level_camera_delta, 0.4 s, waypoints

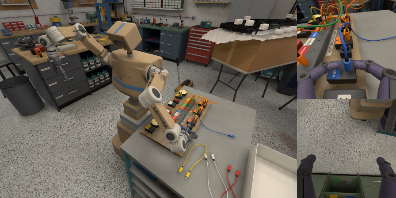R -610 439 841, -1 100 -2, 80 0 -60, 126, tips 0 -74 146, 0 74 147. L 259 668 561, 49 42 76, 83 6 -56, 23, tips 0 20 130, 0 -19 131. Base. Camera 1551, 0 60 80, 100 0 0

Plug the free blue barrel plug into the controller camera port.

R500500500i500500500 L477454464500500500499t500500500i500500500
